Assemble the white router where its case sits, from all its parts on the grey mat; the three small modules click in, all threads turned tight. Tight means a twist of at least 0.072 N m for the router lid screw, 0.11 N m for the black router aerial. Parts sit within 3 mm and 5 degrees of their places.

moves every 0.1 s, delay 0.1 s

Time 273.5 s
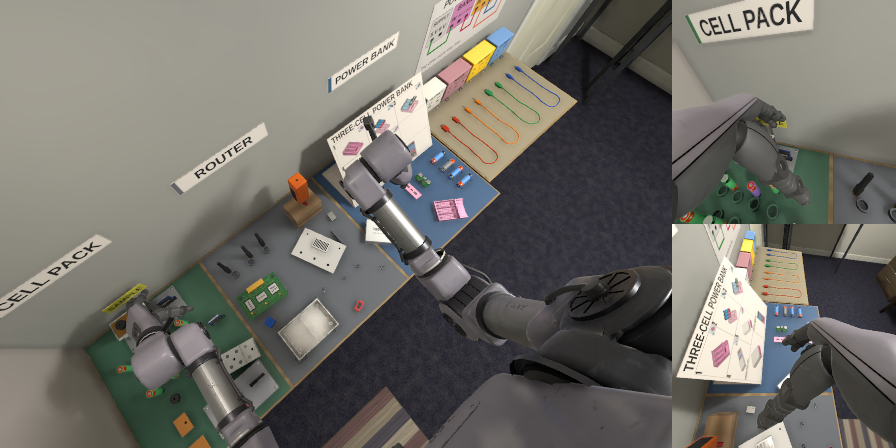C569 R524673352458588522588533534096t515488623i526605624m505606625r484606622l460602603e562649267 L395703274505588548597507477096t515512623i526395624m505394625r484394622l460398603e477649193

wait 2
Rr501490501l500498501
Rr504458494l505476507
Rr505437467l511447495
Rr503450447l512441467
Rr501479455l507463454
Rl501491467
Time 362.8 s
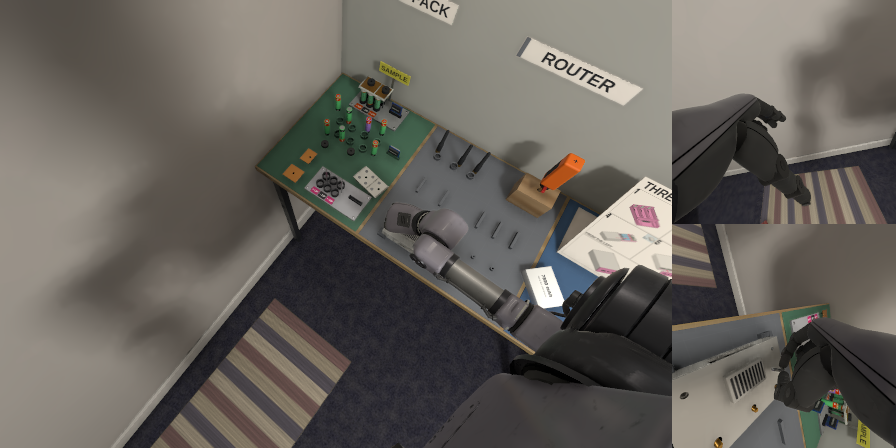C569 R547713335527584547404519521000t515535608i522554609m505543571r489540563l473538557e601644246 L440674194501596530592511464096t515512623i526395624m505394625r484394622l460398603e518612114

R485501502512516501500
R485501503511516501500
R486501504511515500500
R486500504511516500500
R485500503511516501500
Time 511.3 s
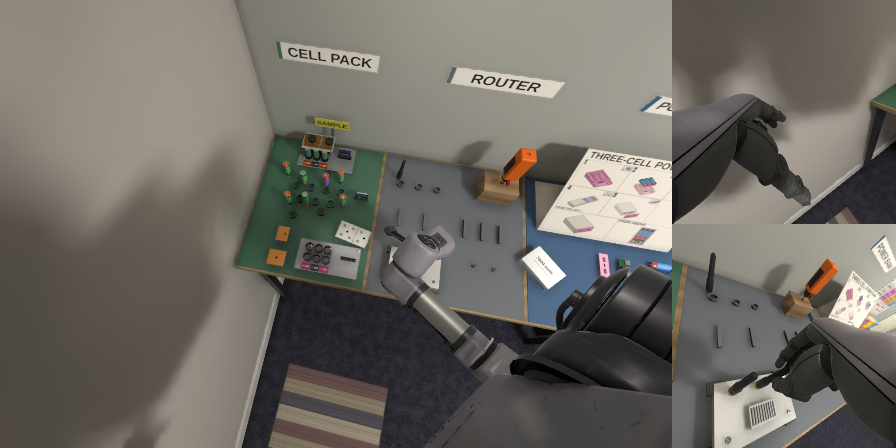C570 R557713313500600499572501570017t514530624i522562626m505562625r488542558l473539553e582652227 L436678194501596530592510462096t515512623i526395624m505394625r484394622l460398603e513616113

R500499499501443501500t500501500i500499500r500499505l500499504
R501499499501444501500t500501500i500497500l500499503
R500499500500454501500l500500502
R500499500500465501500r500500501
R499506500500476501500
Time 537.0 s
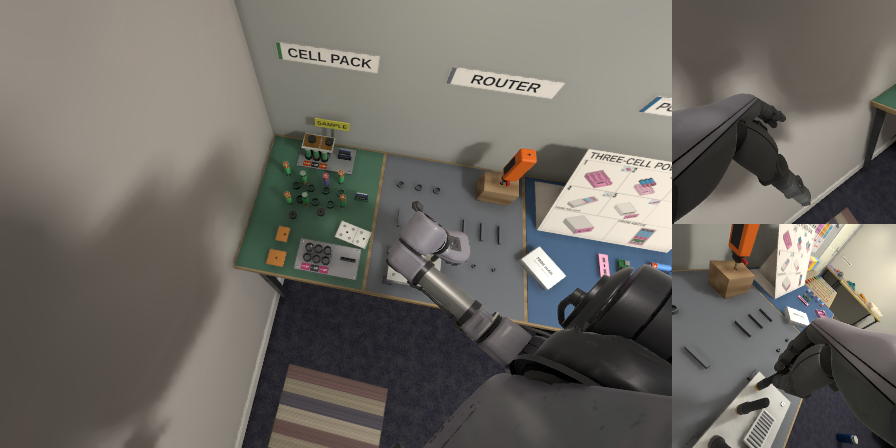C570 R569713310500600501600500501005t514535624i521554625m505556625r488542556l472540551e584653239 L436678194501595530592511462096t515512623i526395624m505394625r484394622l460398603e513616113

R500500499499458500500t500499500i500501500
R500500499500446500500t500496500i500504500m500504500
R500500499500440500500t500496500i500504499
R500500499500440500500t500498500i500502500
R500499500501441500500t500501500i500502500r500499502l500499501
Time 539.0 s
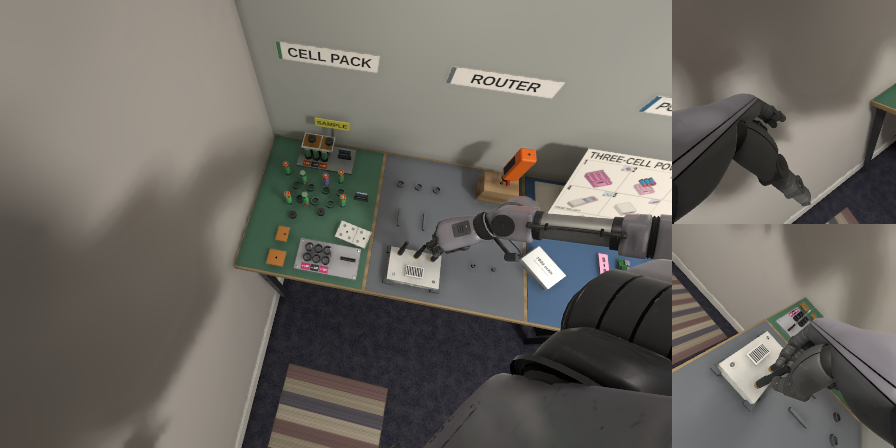C570 R570713310500600501401500486014t515532624i522561625m505561625r489540566l473537559e634605276 L436678194501596530592511462096t515512623i526395624m505394625r484394622l460398603e513616113

R500500500499445500500
R500500500499441500500
R500500501499442499500i500501500m500499500
R500500501500451498500t500504500i500498500m500496500
R500500501500464498500m500496500
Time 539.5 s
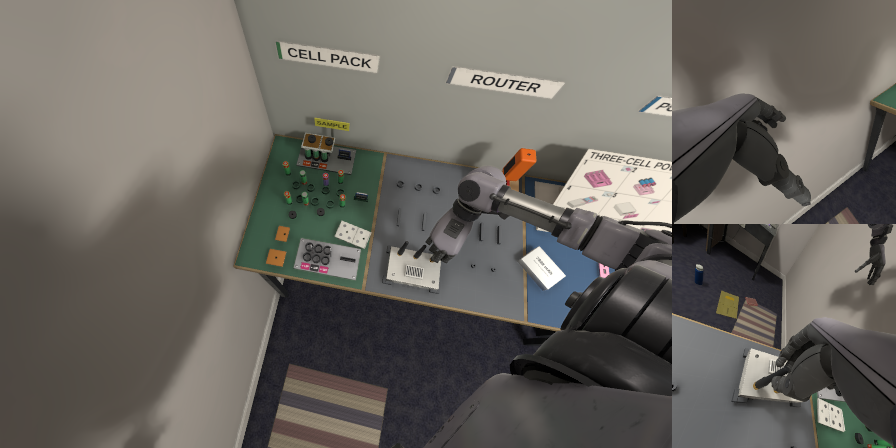C570 R569713310498600500456500410014t515532624i522561625m505560625r489540566l473537559e621624277 L436678194501596529592511462096t515512623i526395624m505394625r484394622l460398603e513616113

R501500500500480498500t500504500i500497500m500495500
R501500500499492499500t500504500i500497500m500495500
R501500500t500502500i500497500m500495500
R500500500500500499500t500499500i500497501m500498500
R500500500i500496501m500501500
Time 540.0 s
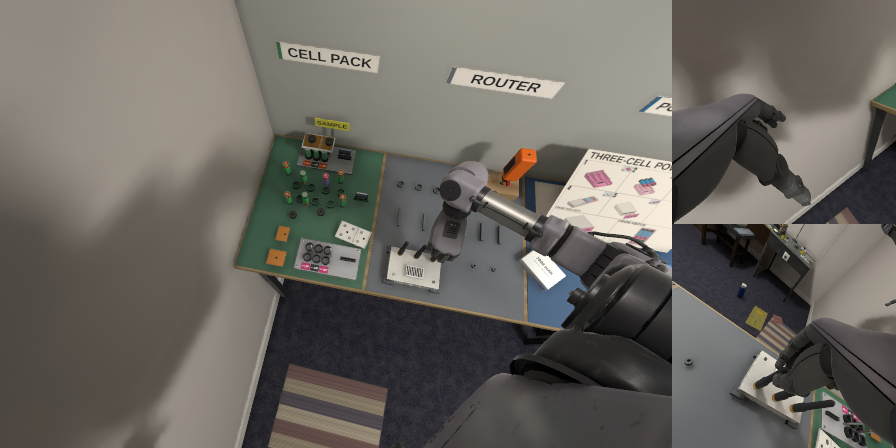C570 R570713310499600500479499402005t515536625i521557625m505554626r489540566l473537559e613633275 L436678194501596530592511462096t515512623i526395624m505394625r484394622l460398603e513616113

Rt500504499i500500499m500498499
Rt500509497i500499498m500496498r500500499l500500499
R500501500500508500500t501512497i500498498m500494498r500500497l500500497
R500500500500519500500t501510497m500495498
R501500500500535500500r500500497l500500497
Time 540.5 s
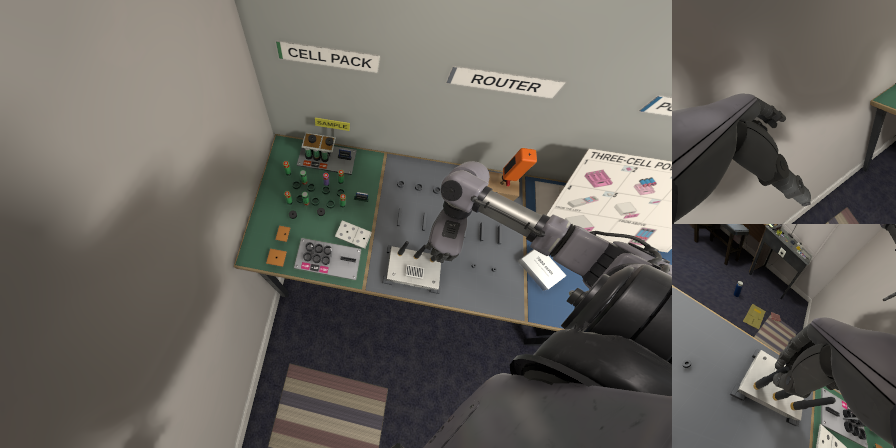C570 R569713310500600500472500404003t515538624i521557625m505553625r489540564l473537557e614633275 L436678194501596530592511462096t515512623i526395624m505394625r484394622l460398603e513616113

R501500499500549500500t501509497i500495498m500495497r500500497l500500498
R500500499500557500500t501511496m500494497l500500498
R500500499500559501500t501512496i500494498r500500497l500500498
R500500499500555501500l500501498
R500500499501549501500r500501497l500501498
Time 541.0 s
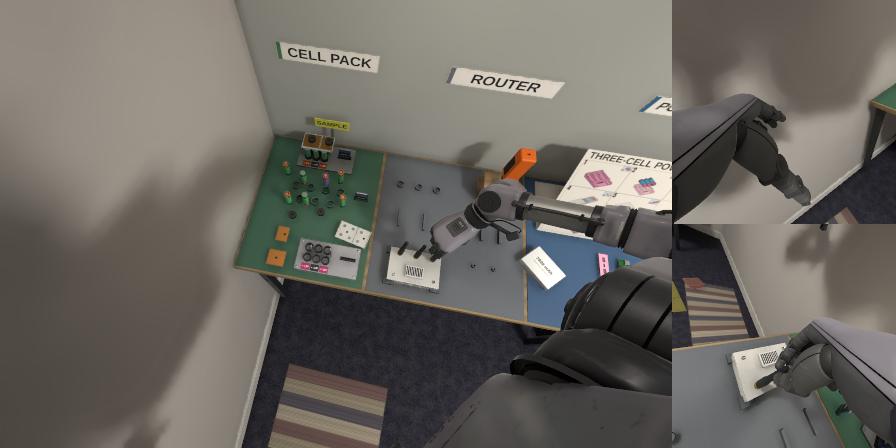C570 R570713310501600500408501461002t515538624i521557625m505553625r489540559l473537554e629612278 L436678194501595530592510462096t515512623i526395624m505394625r484394622l460398603e513616113

R499501499501544500500l500501498
R499500499501539501500
R499500499501536501500r500501499l500501499
R499500499501535501500
R499500499501537501500
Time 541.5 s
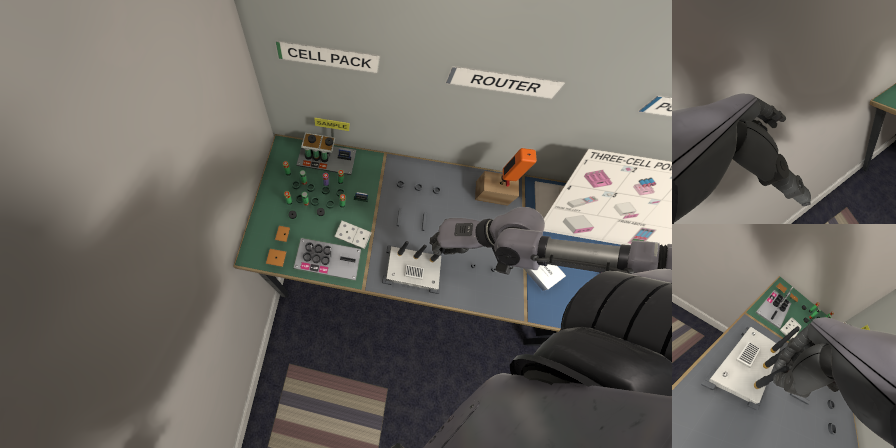C570 R570713310501600500405501531002t515538624i521557625m505553625r488542557l473539552e636607266 L436678194501596530592510462096t515512623i526395624m505394625r484394622l460398603e513616113

R499500499501537500500
R499500500501537500500
R498500501501542500500
R499501500501548500500
R499500500501554500500
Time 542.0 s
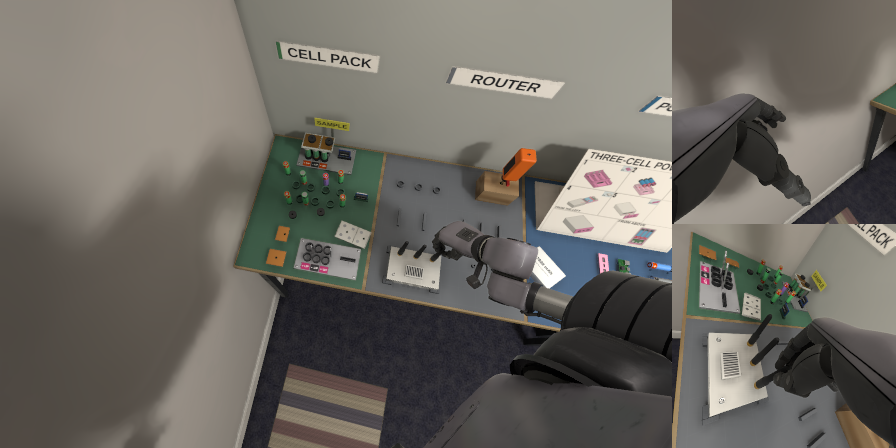C570 R569713310500600499446501584002t515538624i521556625m505553625r488542556l472539551e630620241 L436678194501596530592511462096t515512623i526395624m505394625r484394622l460398603e513616113

R499500501501558500500
R499500501501560500500
R499500501500559499500
R499500501500559499500
R499500501500560499500
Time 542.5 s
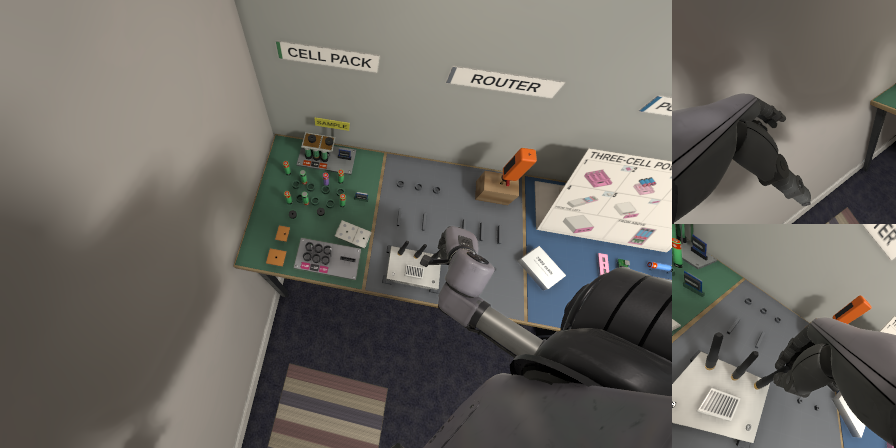C570 R569713310499600500544501590002t515538624i521556625m505553625r488542556l472539551e608638224 L436678194501596529592511462096t515512623i526395624m505394625r484394622l460398603e513616113

R500500500500559499500
R500500500499559499500
R500500500499553499500t501506498i500497499m500497498l500501500
R500500500499542499500t500501500i500499500m500499500l500501500
R500500500499522499500t500499500i500501500m500501500l500499500
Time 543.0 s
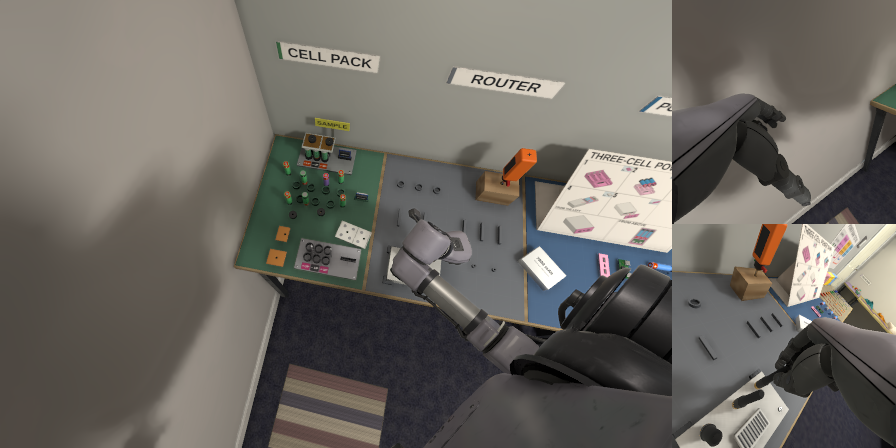C570 R569713310499600501599501514003t515538624i521557625m505553625r488542556l472540551e586652235 L436678194501595530592511462096t515512623i526395624m505394625r484394622l460398603e513616113

R500500500499498499500l500499500
R500500499499475500500t500500499i500501500m500501500
R500500499500457500500t500499500i500502500m500501500
R500500499500446500500t500496500i500504500m500504500
R500500499501441500500i500504500m500505500
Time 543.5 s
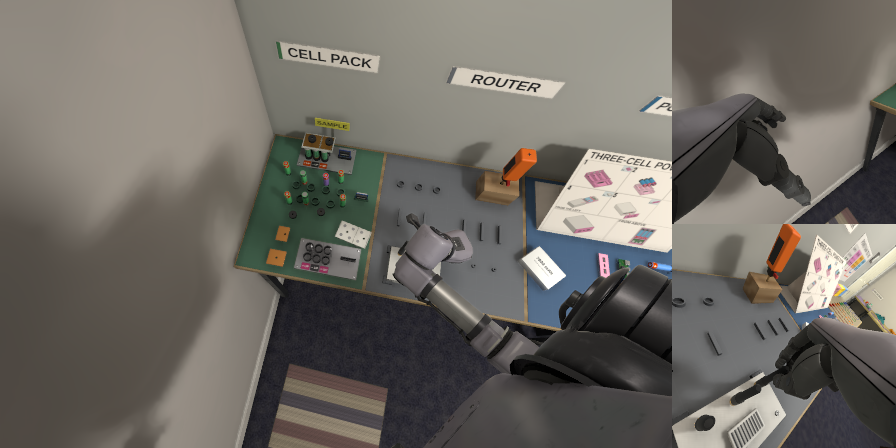C570 R569713310500600500591500542006t515536624i522559625m505555625r488542556l473539551e587651233 L436678194501596530592510462096t515512623i526395624m505394625r484394622l460398603e513616113

R500500500501441500500t500498500
R500499500501440501500i500501500m500504500r500499504l500499504
R500499499500440501500i500499500r500498506
R500499499500441501500r500498506l500499505
R500500499500441501500r500499505l500500504
